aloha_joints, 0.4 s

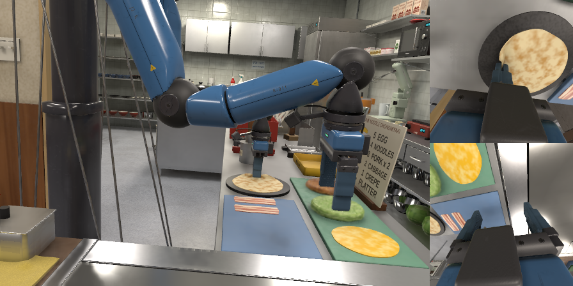R joints 8 20 92 5 -111 -10, 549 -260 168, 3 8 -100, 7 -99 -8, 94. L joints 9 -4 98 0 -94 -3, 406 267 30, -1 0 -100, 10 -100 0, 3. Torso joints 790. Base. Camera 401 -892 373, -13 97 -21, 99 14 7
[0.160, -0.069, 1.705, 0.004, -1.642, -0.060, 0.03, 0.132, 0.349, 1.605, 0.087, -1.937, -0.169, 1.00, 0.790, 0.000, 0.000, 0.000]

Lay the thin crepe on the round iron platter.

[0.158, -0.072, 1.708, -0.001, -1.639, -0.057, 0.36, 0.132, 0.349, 1.605, 0.087, -1.937, -0.169, 1.00, 0.790, 0.000, 0.000, 0.000]
